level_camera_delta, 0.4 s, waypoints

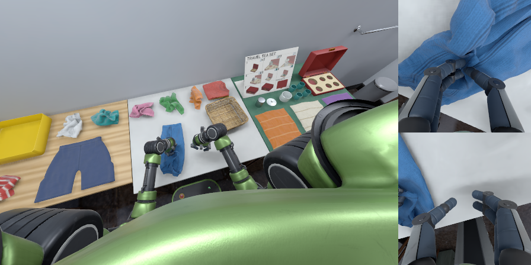R 11 784 276, 0 100 0, 100 0 1, 29, tips 0 -23 145, 12 22 147, -12 22 146. L -176 853 280, 0 100 0, 60 0 80, 0, tips 0 6 145, 12 -6 146, -12 -7 146. Base. Camera 1658, 0 90 44, 100 0 0

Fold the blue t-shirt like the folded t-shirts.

R500500500500500500501t500500500i500500500m500500500 L500500500499500500536t500519500i500478500m500478500
